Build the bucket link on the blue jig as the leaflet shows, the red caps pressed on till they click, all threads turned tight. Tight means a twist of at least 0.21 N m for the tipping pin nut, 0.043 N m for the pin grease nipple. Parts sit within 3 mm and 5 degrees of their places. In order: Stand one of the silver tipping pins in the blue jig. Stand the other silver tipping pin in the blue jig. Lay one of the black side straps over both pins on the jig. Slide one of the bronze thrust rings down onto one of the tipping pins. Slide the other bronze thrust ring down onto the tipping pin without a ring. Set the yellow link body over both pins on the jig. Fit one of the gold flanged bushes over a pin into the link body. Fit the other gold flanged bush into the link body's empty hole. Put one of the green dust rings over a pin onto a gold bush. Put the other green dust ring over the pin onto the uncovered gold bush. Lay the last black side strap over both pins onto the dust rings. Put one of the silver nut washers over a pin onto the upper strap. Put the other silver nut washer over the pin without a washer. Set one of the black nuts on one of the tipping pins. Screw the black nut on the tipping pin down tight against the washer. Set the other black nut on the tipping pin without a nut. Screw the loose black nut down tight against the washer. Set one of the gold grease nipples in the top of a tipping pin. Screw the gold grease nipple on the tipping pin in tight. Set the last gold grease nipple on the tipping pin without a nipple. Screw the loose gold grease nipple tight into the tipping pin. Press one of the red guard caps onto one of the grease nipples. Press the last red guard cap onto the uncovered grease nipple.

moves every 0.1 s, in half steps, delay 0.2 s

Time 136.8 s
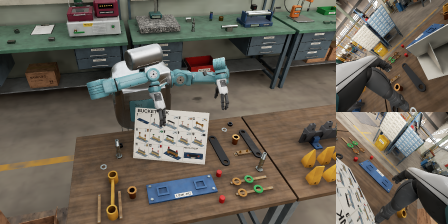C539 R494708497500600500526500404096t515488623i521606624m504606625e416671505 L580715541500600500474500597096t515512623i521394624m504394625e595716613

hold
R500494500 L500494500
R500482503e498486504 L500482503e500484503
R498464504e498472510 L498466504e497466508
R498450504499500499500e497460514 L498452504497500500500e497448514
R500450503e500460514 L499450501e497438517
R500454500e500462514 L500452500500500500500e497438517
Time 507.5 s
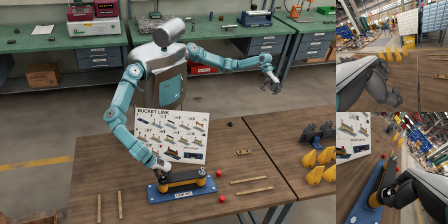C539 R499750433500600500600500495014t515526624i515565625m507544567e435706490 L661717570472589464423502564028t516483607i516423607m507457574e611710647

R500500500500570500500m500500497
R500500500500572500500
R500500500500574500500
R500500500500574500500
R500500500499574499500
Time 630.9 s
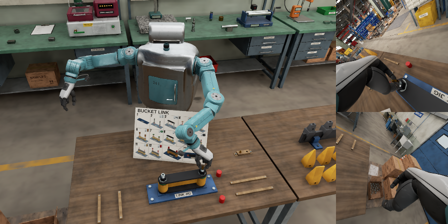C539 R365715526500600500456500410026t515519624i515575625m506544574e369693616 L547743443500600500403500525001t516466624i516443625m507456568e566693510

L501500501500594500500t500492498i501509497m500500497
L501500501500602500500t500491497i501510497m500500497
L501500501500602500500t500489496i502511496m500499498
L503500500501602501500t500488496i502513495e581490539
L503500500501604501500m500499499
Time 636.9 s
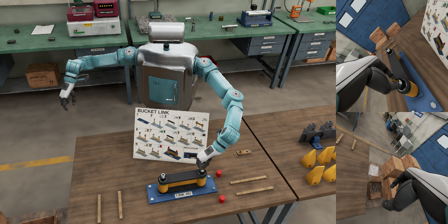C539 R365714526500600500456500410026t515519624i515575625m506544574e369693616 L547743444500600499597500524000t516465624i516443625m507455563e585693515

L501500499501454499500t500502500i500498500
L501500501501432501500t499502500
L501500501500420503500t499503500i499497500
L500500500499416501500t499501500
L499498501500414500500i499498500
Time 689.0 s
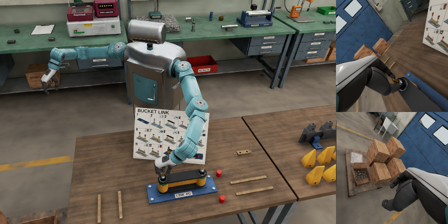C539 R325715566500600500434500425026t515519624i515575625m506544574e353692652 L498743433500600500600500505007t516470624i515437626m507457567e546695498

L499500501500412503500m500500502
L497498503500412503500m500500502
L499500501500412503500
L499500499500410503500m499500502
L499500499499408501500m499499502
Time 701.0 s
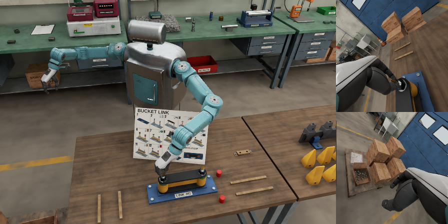C539 R325714566500600500434500425026t515519624i515575625m506544574e353693651 L498743434501600500587499549000t517465623i516444625m506456564e557695502

L502498496501568501500t499493498i501507498
L500498500500536500500t500498500i500502500m500501500
L500500500500510500500t500501500i500499500
Lt500501500i500499500
Lt499502499i500498499
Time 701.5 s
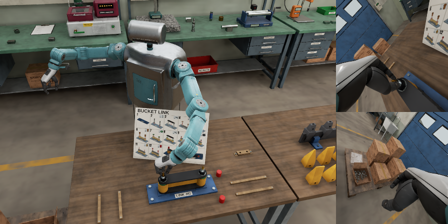C539 R325715566500600500434500425026t515519624i515575625m506544574e353693651 L498743434500600500600500496001t517466624i516443625m507456563e540694497

hold
L500500500500500500500t500502500
L500498500t500501500i500499500
hold
L499500499500480500500t500499500
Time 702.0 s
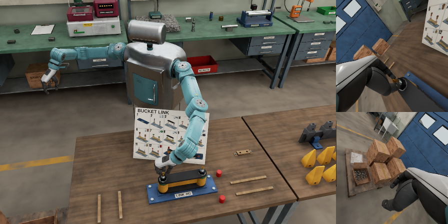C539 R325714566500600500434500425026t515519624i515575625m506544574e353693651 L498743433500600500600500496005t517468623i516440624m507457563e540694497

L501500499500452500500e574512523
L503500500500426500500t499501500i499498500m500500502
L501500501499414501500t499501501m500500507
L497500503500408503500m500500506
L497498503500410503500t499501501i500499501m500500504
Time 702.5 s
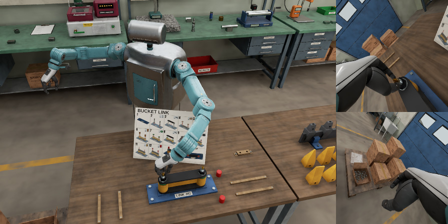C539 R325714566500600500434500425026t515519624i515575625m506544574e353692651 L499743433501600500594499534005t517468623i516438625m507457564e556695502

L497498500500412503500t499501500m500501503
L499500499499410501500m500501503
L500500500499406501500
L499500499499402501500m500500502
L499500499500396500500
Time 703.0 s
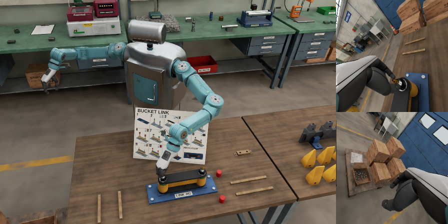C539 R325714566500600500434500425026t515519624i515575625m506544574e353692651 L498743433500600500540500592007t515470624i515437626m507458571e561694504

L499500499500392500500m500499502e427510470
L500500500500390500500
L501498499501390499500
L500500500501390499500i500501500m499499501
L499502501501400499500t500496500i501505500
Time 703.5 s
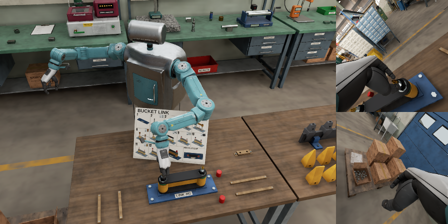C539 R325715566500600500434500425026t515519624i515575625m506544574e353693651 L498743433499600500449500586008t515470624i515437626m507457573e543697498

L498502504501414499500
L500502506501442499500i500504500
L500500503t499500500i500502499
L500500500501514499500t500497499i500506498m500500499
L500500500501546499500t501491497i502511496m500500497e554500501
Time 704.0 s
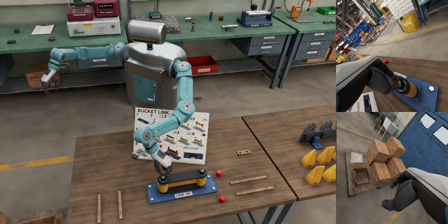C539 R325715566500600500434500425026t515519624i515575625m506544574e353693651 L498743433499600499405500531003t515466624i516441626m506456574e523697496

L500500500500574500500t501487496i502514495
L500500500500594500500m500500497
L500500500500606500500m500500497
L500500500500608500500m500500497
L501500501501608501500m500500497e593484528
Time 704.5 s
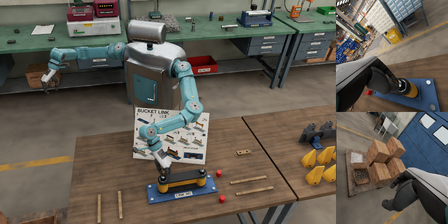C539 R325714566500600500434500425026t515519624i515575625m506544574e353693651 L498743433500600500437500578000t515465624i516444625m506456571e543698498

L501500501501608501500m500500497
L501500501501604501500
L501500499501600501500m500500497
L503500497501594501500
L503500497500590503500m500500497
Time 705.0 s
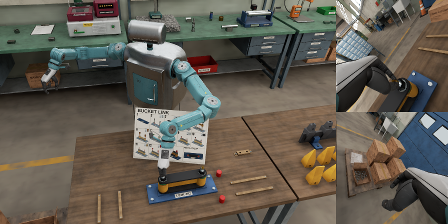C539 R325715566500600500434500425026t515519624i515575625m506544574e353692652 L498743433501600500528499596000t515465624i516443625m506456567e561694504

L503500497500588503500
L503500497500588500500
L503500497500592500500m500499498
L503500497501588501500
L503500497501580501500
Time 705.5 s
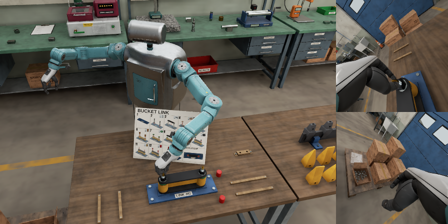C539 R325714566500600500434500425026t515519624i515575625m506544574e353692651 L498743433501600500589499545000t516465624i516443625m506456564e555696502

L501500499500558500500t500494498i501506498m500500501
L500500500500528500500t499500500i500501500m500501501
Lt499501500i500499500
Lt499502500i500499500
Lt500502500i500498500
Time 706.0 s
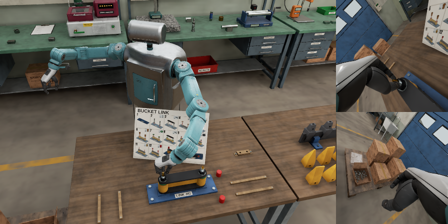C539 R325715566500600500434500425026t515519624i515575625m506544574e353692651 L498743433500600499600500496002t517466624i516442625m506455563e540694497

Lt500503500i500498500
hold
L500500500501494499500i499497500m500500502
L501500499501472499500t499501500m500501505e544504511
L501500499500444500500i499497500m500501504
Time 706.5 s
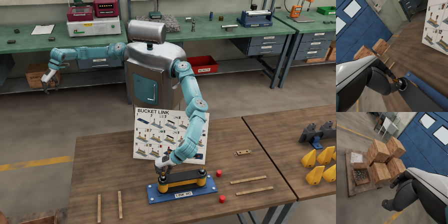C539 R325714566500600500434500425026t515519624i515575625m506544574e353692651 L498743433500600500600500497006t516469624i516440625m506456563e540694497

L501500501499422501500m500501507
L499498501499410501500
L499498501500408503500m500500505
L499500501500412503500t500501500
L499500501500412503500m500499502
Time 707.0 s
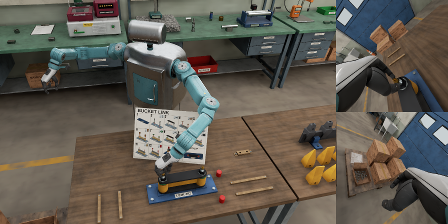C539 R325714566500600500434500425026t515519624i515575625m506544574e353692651 L499743433501600500584499554008t515469624i515436625m506457572e560694504

L497500500499410501500
L499498499499406501500
L499500499499400501500
L499500499500394500500
L500500500500390500500
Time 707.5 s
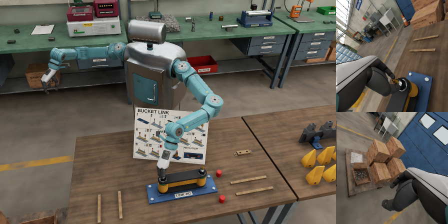C539 R325714566500600500434500425026t515519624i515575625m506544574e353693651 L498743433500600500519500598009t515470624i515436625m506456574e559695503

L500500500500390500500e407508470
L500500500501390499500
L500500500501392499500t500499500i501502500
L499502501501404499500t500496500i501505500
L498500504501422499500
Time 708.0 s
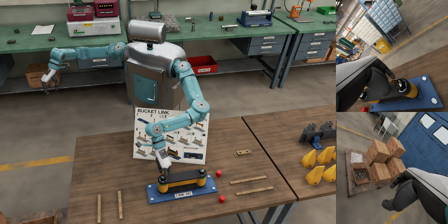C539 R325714566500600500434500425026t515519624i515575625m506544574e353692651 L498743433499600500429500571009t515470624i515436625m506456574e535698497

L498502504501452499500i500504500
L500500503501486499500t500497500
L501500501501524499500t500499500i500503499
L500502500500554500500t500495498i501508497m500500498
L500502500500580500500t500495498m500500497e593504508
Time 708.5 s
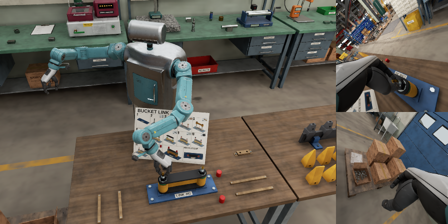C539 R325715566500600500434500425026t515519624i515575625m506544574e353692651 L498742433500600500406500533003t516466624i516440626m506456574e525697496

L500500500500598500500t500493498i501507498m500500497
L501500501500608500500t500492498i501507498m500500497
L501500501500610500500t500490497i501508497m500500497
L503500500501610501500t500489496i501510496m500500497e591480529
L503500500501608501500t500489496i502510496m500500497
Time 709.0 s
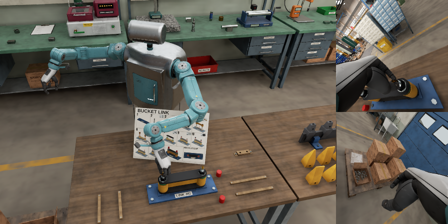C539 R325715566500600500434500425026t515519624i515575625m506544574e353692652 L498743433500600500459501591000t516465624i516443625m506456570e550697500

L503498500501604501500t500488496i502511496m500500497
L504498499500598500500m500500497
L506498497499592501500
L504498496500588503500m500500497
L504498496501588501500
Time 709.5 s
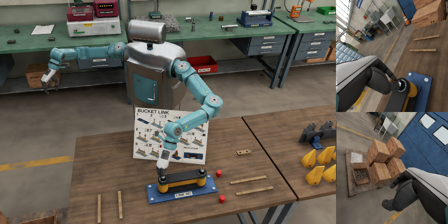C539 R325715566500600500434500425026t515519624i515575625m506544574e353692652 L498743434501600500549499587000t517464623i516444625m507456566e562694505

L504500496500590500500
L503500494499592501500
L503500494499588501500
L502500496500576500500t499491497i501510497m500499499
L500498497501548501500t499496499i500504499
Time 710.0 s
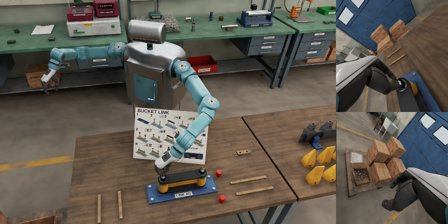C539 R325714566500600500434500425026t515519624i515575625m506544574e353692652 L498743434500600500597500525000t517464623i516444625m507456563e550696500

Lt500501500i500499500m500500501
L500500497500504500500m500501501
Lt499501500i500498500
Lt499502500i500499500
hold
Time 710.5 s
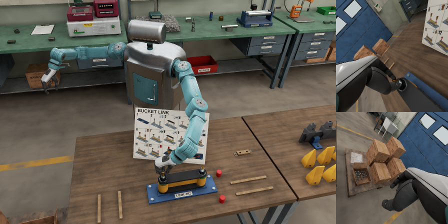C539 R325714566500600500434500425026t515519624i515575625m506544574e353692652 L498743433500600500600500496003t518466624i516441625m507456564e540694497

Li500499499
L500500500500488500500
L500500500500462500500t500499499
L503500500500436500500t500499500e591508526
L501498501500420500500
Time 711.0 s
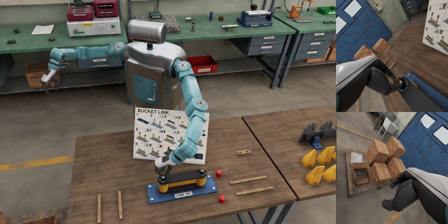C539 R325715566500600500434500425026t515519624i515575625m506544574e353692652 L498743433500600500600500503005t517468624i516440624m507456564e545695498

L499500501500410503500
L499500501500410503500
L499500501500412503500t499502500i499498501m500499504
L499500501499410501500m500501504
L497498500499404501500t498502501i499498501m500502505
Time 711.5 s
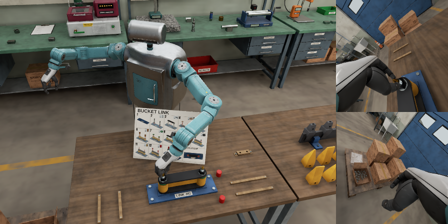C539 R325714566500600500434500425026t515519624i515575625m506544574e353692651 L499743433501600500572499569004t517467624i516439624m507456564e562694505

L499498499500400500500m500501506
L500498497500396500500t499501500i500499500
L500500497500392500500t500501500
L500500497500390500500m499500502
L500500500500388500500m499500502
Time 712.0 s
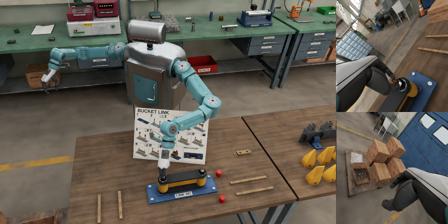C539 R325714566500600500434500425026t515519624i515575625m506544574e353692651 L498743433500600500492500600008t515469624i515436625m507457572e554696501

L500500500501388499500m500499502
L499500501501396499500t500496500i500504500m500499501e389496482
L498500504501410499500t500495500i500505500
L500500503500434497500t500495500i500505500
L500502503501466499500t500498499i500503499
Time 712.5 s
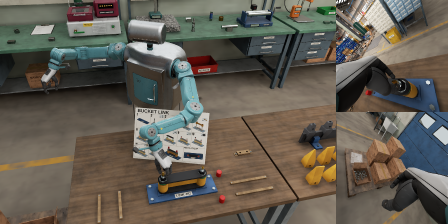C539 R325714566500600500434500425026t515519624i515575625m506544574e353692651 L498743433499600500414499551006t515469624i515438626m506456574e528697496

L499500501501502499500t500494498i501507498m500500498
L500500500500536500500t501489496i502511496m500500497
L500500500500566500500t501487496i502513495m500500497
L500500500500590500500m500500497
L500500500500604500500m500500497e610494517
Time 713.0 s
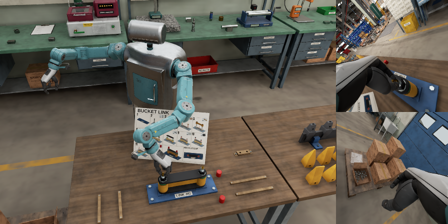C539 R325715566500600500434500425026t515519624i515575625m506544574e353692652 L498743433500600500412500547000t515464623i516442625m506456572e530698497

L500500500500608500500i502511496m500500497
L503500500501608501500t501487496m500500497
L501498499501608501500
L501498499501606501500m500500497
L501500499499602501500
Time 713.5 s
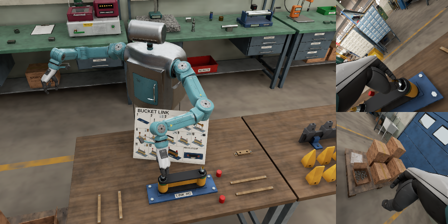C539 R325715566500600500434500425026t515519624i515575625m506544574e353692652 L498743433501600500485500599000t516464624i516443625m506456568e556696502

L501500499500596503500
L503500497500592503500m500500497
L502500496501588501500
L502500496500588500500
L502500496500590500500
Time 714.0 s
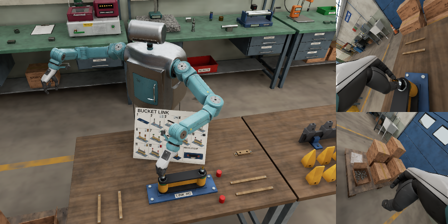C539 R325715566500600500434500425026t515519624i515575625m506544574e353692652 L498743433501600500567500574000t516464624i516443625m506456564e561695505

L502500496501590501500
L500500497501584501500
L499500499501568501500t499492498i501508498m500499500
L499500499501538501500t499498499i500502499m500499500
Lt500501500i500499500m500501500
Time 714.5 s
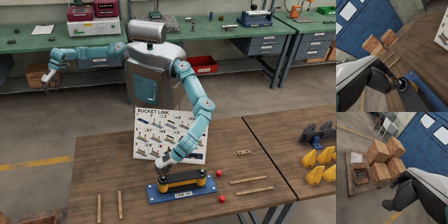C539 R325714566500600500434500425026t515519624i515575625m506544574e353692651 L498743433500600500600500506000t517464624i516442625m506456563e542695497

L500500500500500500500t499501500m500501500
Lt499502500i500498500
Lt500503500i500498500
Lt500502500
Lt500502500m500500502
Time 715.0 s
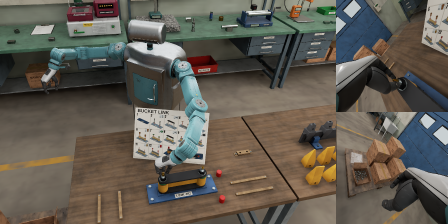C539 R325714566500600500434500425026t515519624i515575625m506544574e353692651 L498743433500600500600500496003t517466624i516440625m507456563e540694497

L499500499500480500500t499502500i500498500m500500504e538502508
L500500497500450500500i499498500
L504500502500426500500t498502500m500500507
L503498503500414500500
L500500503500410503500
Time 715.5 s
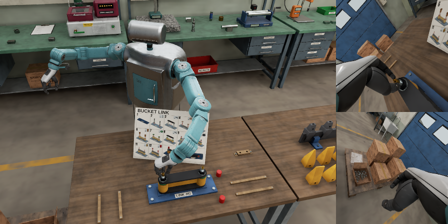C539 R325715566500600500434500425026t515519624i515575625m506544574e353693651 L498743433501600500598499519007t516469624i516437625m507456567e552695500

L496500501500410503500m500500502
L497500500499412501500m500500502
L499500501499408501500m500500502
L500500500499404501500m499500502
L499498499499398501500
